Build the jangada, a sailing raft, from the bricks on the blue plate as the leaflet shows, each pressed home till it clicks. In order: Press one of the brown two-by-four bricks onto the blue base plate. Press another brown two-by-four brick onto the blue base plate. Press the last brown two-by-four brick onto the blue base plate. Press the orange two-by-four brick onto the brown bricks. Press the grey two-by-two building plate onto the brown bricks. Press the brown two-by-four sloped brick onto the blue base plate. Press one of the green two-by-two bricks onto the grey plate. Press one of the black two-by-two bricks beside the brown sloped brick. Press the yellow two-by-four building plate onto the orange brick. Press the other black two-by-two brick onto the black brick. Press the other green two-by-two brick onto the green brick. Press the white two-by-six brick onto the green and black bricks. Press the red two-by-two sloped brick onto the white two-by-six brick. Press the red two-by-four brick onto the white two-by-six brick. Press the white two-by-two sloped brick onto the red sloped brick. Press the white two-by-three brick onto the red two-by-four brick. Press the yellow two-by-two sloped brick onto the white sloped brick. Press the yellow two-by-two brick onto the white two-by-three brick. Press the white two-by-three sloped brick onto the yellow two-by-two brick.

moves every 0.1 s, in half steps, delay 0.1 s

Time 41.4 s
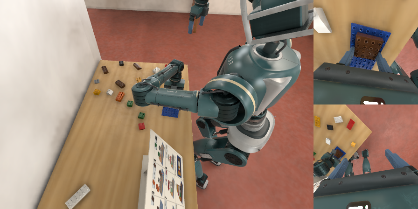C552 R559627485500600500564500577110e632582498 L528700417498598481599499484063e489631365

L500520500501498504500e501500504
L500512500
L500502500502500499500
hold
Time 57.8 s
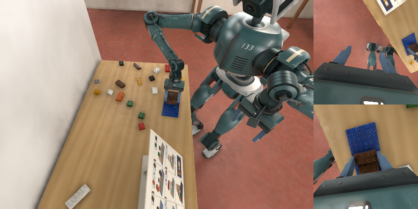C552 R527698409495594466401500517062e496618488 L580630323500600500446500584083e647604304

R500508500
R500504500
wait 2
R501502502
R501502502497500499500
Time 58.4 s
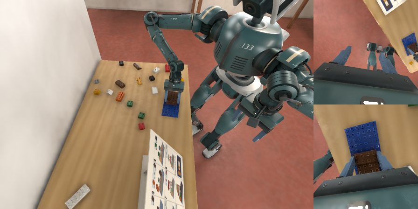C552 R527699409495594466401500517062e497618488 L580630323500600500446500584083e647604304

hold
R501504502
R501512502
R500520500
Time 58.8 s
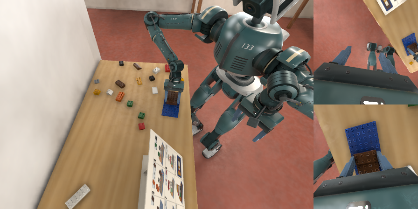C552 R527699409495593465401501516062e497619489 L580630323500600500446500584083e647604304

R500524500501500497500
R500524500
R501522502502500499500
R501520502503500501500
R501512502
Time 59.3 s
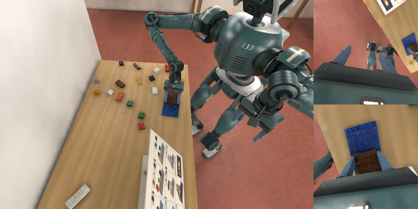C552 R527700409495593464401501516062e497619489 L580630323500600500446500584083e647604304

R501504502
R501502502502500499500
hold
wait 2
R500502500502500499522
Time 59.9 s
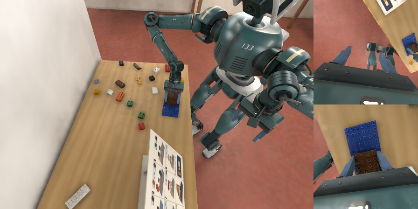C552 R527700409495593465401501516062e497619489 L580630323500600500446500584083e647605304

hold
hold
hold
R500498500
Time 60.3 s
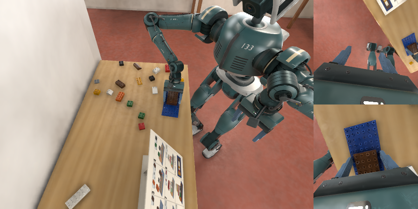C552 R528700409495594465401501516084e497619489 L580630323500600500446500584083e647604304

R500486500
R498474501
R486466507502502499500
R467464516504506499500
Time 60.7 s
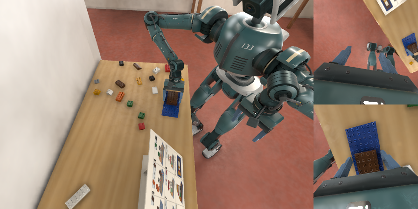C552 R527696410495594466401501517084e497616491 L580630323500600500446500584083e647604304

R439474526508512499500e508466540 Le502500499
R411486538510516499500e513470548
R395496546512520498500e515480548
R388500550513522495500e515490541
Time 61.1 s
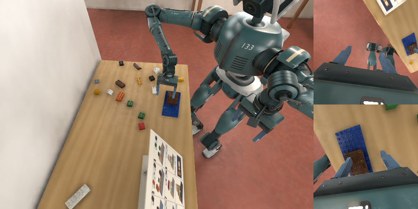C552 R512691416493596472403501526084e499610501 L580630323500600500446500584083e647605304

R386500551513522495500e512490534
R386500551513522495500
R387502553513522495500
R388502550513522495500
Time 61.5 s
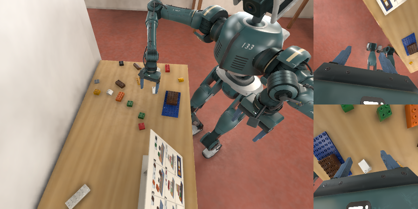C552 R487692428493598483409501542084e501609506 L580630323500600500446500584083e647604304

R388502550513522495500
R388500550513520493500
R392500549513520493500e489500468
R399502544511520494500e485504459
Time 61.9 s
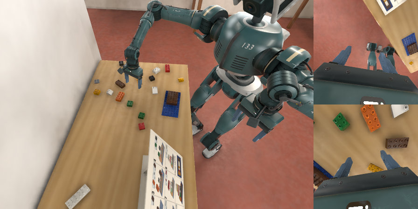C552 R463692439497600493417501556084e500610502 L580630323500600500446500584083e647604304

R413502537509518497500e489508462
R432506530508514497500e489510462
R460512518
R483518506502502499500
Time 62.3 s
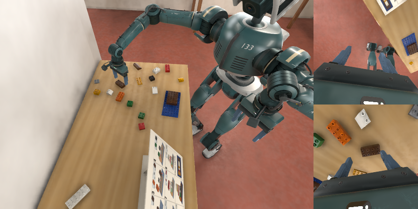C552 R447693446500600499424500565084e498612495 L580630323500600500446500584083e647604304

hold
R498504501
hold
hold
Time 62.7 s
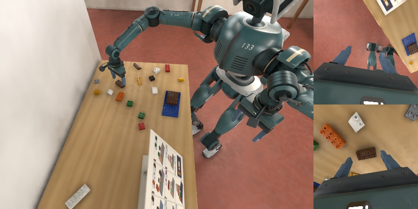C552 R445695447500600500424500565084e497613493 L580630323500600500446500584083e647604304

R503514503
R502528506
R502532506
R501528502
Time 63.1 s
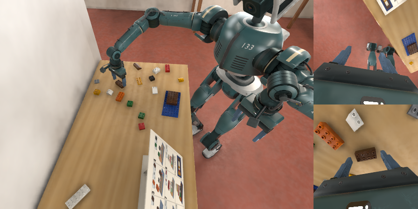C552 R445699448500600500424500566084e497615493 L580630323500600500446500584083e647604304

R500516500
hold
R500500500
hold
R500500500500500500460
R500500500500500500460
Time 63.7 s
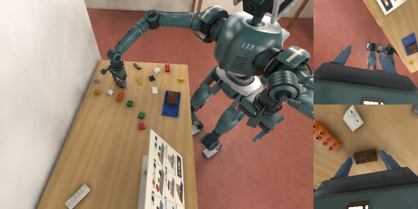C552 R445702448500600500424500565084e497617493 L580630323500600500446500584083e647604304

R500500500500500500460
R500500500500500500460
R500500500500500500460
R500500500500500500490
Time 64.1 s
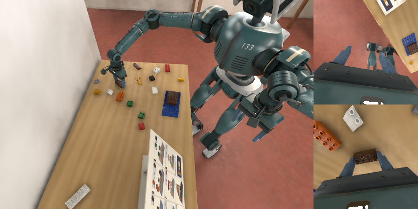C552 R445702448500600500424500565062e497617493 L580630323500600500446500584083e647604304

R500498500500500500490
R500486500500500500490
R504472499
R516464490500498500500
R534462482500494500500
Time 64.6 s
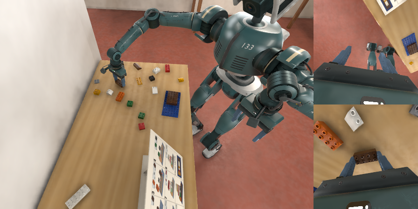C552 R446698448500600500424500565062e498614495 L580630323500600500446500584083e647604304

R564470465500488500500e505472520 Le498500501
R588480450500482500500e505472515
R603488443500480500500
R606494441501480497500
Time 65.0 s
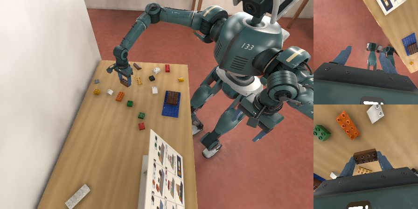C552 R461692439499600500418499557062e499609498 L580630323500600500446500584083e647604304

R608496439501480497500
R610494438500478500500e494486470
R610494438500478500500
R608494439499480498500
